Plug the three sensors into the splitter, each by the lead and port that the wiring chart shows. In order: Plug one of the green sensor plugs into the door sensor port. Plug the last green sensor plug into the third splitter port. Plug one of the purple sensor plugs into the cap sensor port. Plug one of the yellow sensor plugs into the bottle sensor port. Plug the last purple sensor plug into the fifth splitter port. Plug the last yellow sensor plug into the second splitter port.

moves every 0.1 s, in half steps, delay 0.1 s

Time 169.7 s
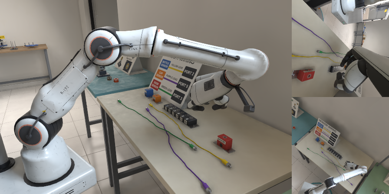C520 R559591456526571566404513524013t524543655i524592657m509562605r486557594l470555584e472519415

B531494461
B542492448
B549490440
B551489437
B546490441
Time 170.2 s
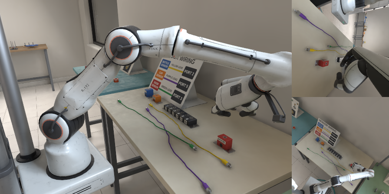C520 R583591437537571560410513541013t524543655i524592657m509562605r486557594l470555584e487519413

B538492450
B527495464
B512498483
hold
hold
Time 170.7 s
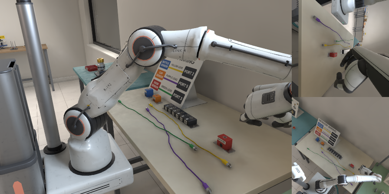C520 R598591420545571555416512553013t524543655i524592657m509562605r486557594l470555584e503519408

hold
R499500503
hold
hold
R485500510494496502500
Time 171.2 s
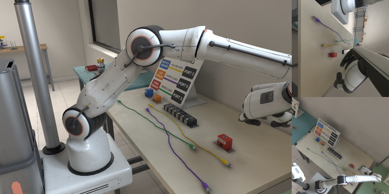C520 R598591420545571555416513553013t524543655i524592657m509562605r486557594l470555584e502519408

R473504521488492504500
R461504532479488505500
R452508536474484508500
R445508543471480508500
R440512547470478509500
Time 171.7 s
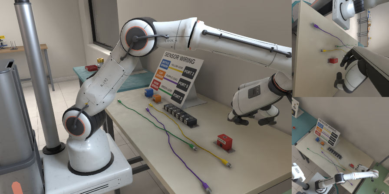C520 R588593427536581546410517541013t524543655i524592657m509562605r486557594l470555584e498514414

R438510548470478509500
R437512546470478509500
R435514547470478509500
R435516547471478510500
R437518546471476510500
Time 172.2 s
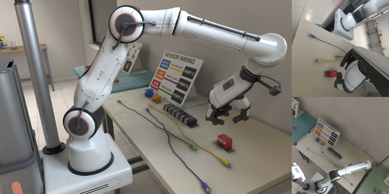C520 R571598438524593528403520516013t524543655i524592657m509562605r486557594l470555584e489506426

R439520545470476509500
R437522543470476509500
R437524543470476509500
R441528541470476506500
R444532539472476505500
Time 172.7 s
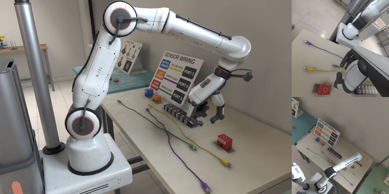C520 R554604449514599504402514489013t524543655i524592657m509562605r486557594l470555584e481502436

R446536535473476507500
R450542532472476505500
R456548528473478504500
R463552523475478503500
R476546514480480502500
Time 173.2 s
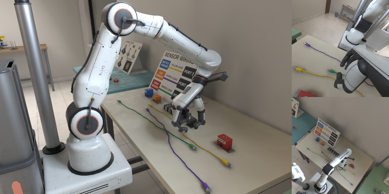C520 R541616456513597480407505464013t524543655i524592657m509562605r486557594l470555584e479502446

R482538510484484501500
R491520504
R496506501498498501500
hold
hold
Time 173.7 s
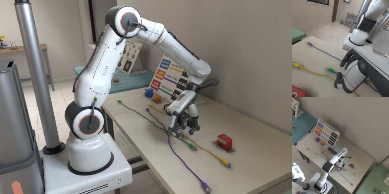C520 R538622458514595472411500455013t524543655i524592657m509562605r486557594l470555584e482505452

hold
hold
R501498497
hold
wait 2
R504510488
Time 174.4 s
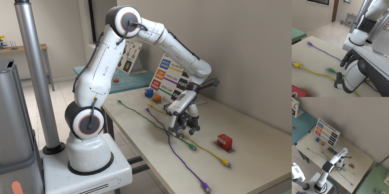C520 R539622458514595472411500455013t524543655i524592657m509562605r486557594l470555584e482505452

R508520480
R508526480
R504526485502500499500
R502526489
R502522492
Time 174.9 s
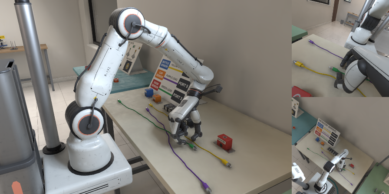C520 R540628454514595472411500455013t524543655i524592657m509562605r486557594l470555584e485506452

R501516494
R501512497
R499508498i500499500
R499508498
R499508498501502502500t500501500i500498500r500500499
Rt501504499i501496499m500500496r500500496l500501497
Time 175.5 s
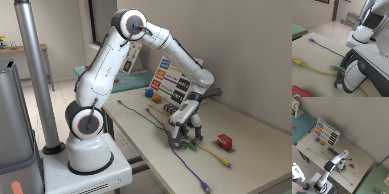C520 R541632453514595472411501455012t524542654i525591656m509562605r486557594l470555584e487507452

Rt501507498i501494498l501500496
Rm500500495r500500496l501501496
R496504498t500504500i500498500m500500495r500500496l501501496
Rt499495503i499503503m500500505r500501504l500500504
Ri500498502
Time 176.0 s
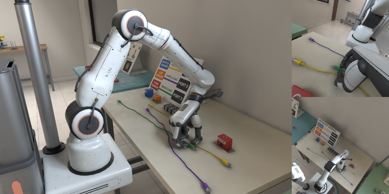C520 R541632453514595473410501456004t525548652i526585654m509562599r486557589l470556579e487508452

Rt499495502
Ri500497501
Ri500497501
Ri500497501
Ri500496501
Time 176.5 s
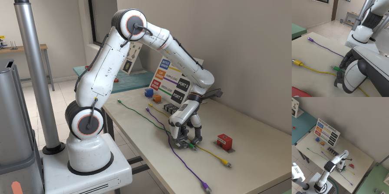C520 R540632453514595473410500456005t525545653i526582656m509561605r486558594l470556584e487508452

Ri500496501
Ri500496501
Ri500496501
Ri500496501
Ri500496500
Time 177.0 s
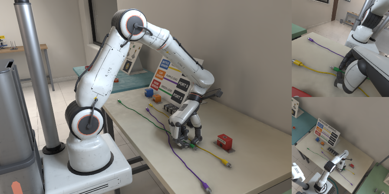C520 R540632453514595473410500456002t525545653i526576656m509561605r486558594l470556584e487508452

Ri500496500
Rt500508499i501496498m499500499r500500499l500500499
Rt501519494i503487492m500500496r500500496l500500497
Rt503528488i505479485m500500495l501500496
Rt503529486i506476483m500500495r500500496l501501496
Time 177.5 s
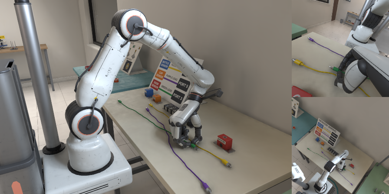C520 R541632453514595473410501456000t525547653i527572656m509561603r486557592l470556583e487508452

Rt503528486m500500495r500500496l501501496
Rt503525488i505480486m500500496r500500496l501501497
Rt502522490i504482488m500500496r499501496l500501497
Rt502520491i504484490m500500496r499501496l500501497
Rt501517493i503487492m500501497
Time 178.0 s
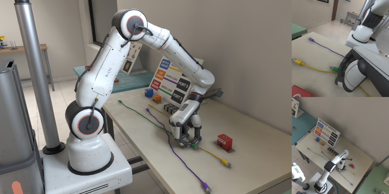C520 R541632453514595473410501456000t525551654i527569655m509562596r486558586l470557577e487508452

Rt501514494i502489493r500502498l500500499
R496502498t501512496i502491495m500501501r500501500l500500501
R496498498t500509497i501493496m500500503r500500502l501499502
R498486497t499506499i499496498m500499504r500499503l501499503
R498474497m500499504r500499504l501499503
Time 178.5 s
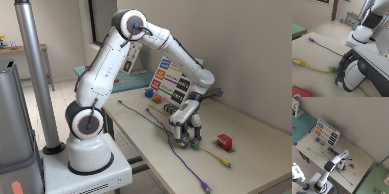C520 R541632453514595473410500456000t525551654i529570656m509563594r486559584l469558576e487508452

R502464499506502501500m499500504l500499503
R506460498513506501500r500500502
R511456495521510502500
R515450494527514503500
R520446494531516503500
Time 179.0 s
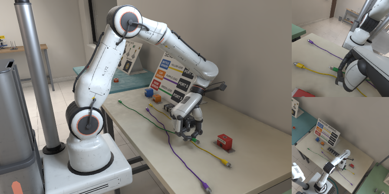C520 R542623453512598481408503460000t524551655i527572657m509562599r486558588l469556580e483504447

R523448494534516503500
R525456495531514503500t501505498
R528462495533514502500
R528468495534512503500m500500501
R530472494534512503500r500500501
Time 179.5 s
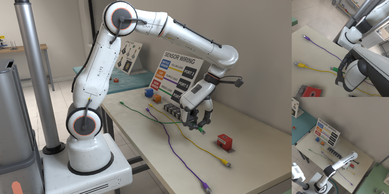C520 R549610454508599510403510476000t524551655i527572657m509562599r486558588l469556580e481502439

R530478494533512502500l501500501
R528482495534512501500
R528484495534512501500
R528486495533512502500m500500501
R528488495534512501500
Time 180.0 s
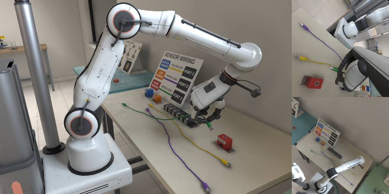C520 R557604455508591540401513491000t524551655i527572657m509561600r486558589l470556581e486504432

R528490495534512501500
R527492496534512501500
R525496497534512501500
R524496496534512501500
R524498496534512501500
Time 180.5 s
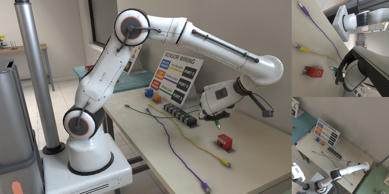C520 R565601455513574566401511507000t524551655i527572657m509561600r486558589l470556581e493508425

R521500495534512501500
R518502497534512501500
R515504497534512501500
R512506496534512501500
R508506497527512501500
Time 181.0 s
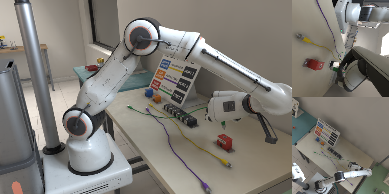C520 R572600456520550584402505521000t524551655i527572657m509561600r486558589l470556581e501515417

R504506499522510500500m500501501
R501502502514506500500
hold
R497500499
Rm500500499r500500499l500500499
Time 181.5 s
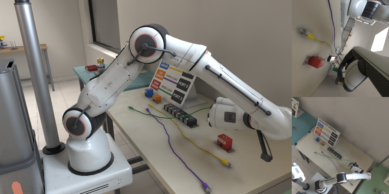C520 R574600456526534590404500528000t524551655i527572657m509562601r486558589l470556581e504518414

hold
hold
hold
R497498502
hold
hold
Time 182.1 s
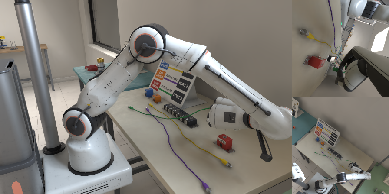C520 R574601456526535590404500528000t524551655i527571657m509562600r486558588l469556580e504518414

hold
R496510498
R497522495
R498524497
R497518499
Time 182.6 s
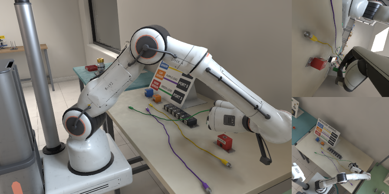C520 R573604455526535590404500528000t524551655i527571657m509562600r486558588l469556580e505519413

R497510499
hold
hold
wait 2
R497500502
R498504504
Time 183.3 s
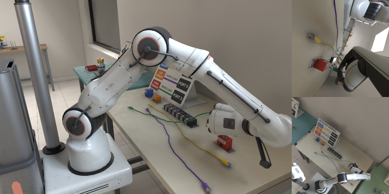C520 R573606455526535590404500528000t524551655i527571657m509562600r486558588l469556580e506520413

R498508501
R497508499
R497506499
R498506501
R499506496
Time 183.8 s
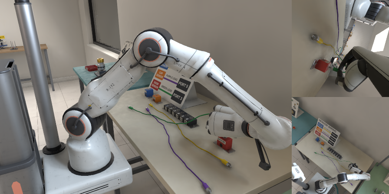C520 R573608455526535590404500528000t524551655i527571657m509562600r486558588l469556580e506521413

R502506492
R502506489
R500508490
R500508493
hold
